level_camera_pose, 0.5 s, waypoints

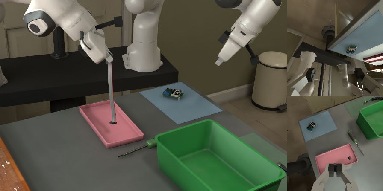R -88 557 1283, 64 77 7, 11 0 -99, 5. L 305 648 1514, -46 87 20, -41 0 -91, 80. Camera 799, 2 47 88, 100 -3 0
R478639571564577507511500401005 L576662629454587520459500409080

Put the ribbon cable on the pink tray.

R479651574564577507511500401000
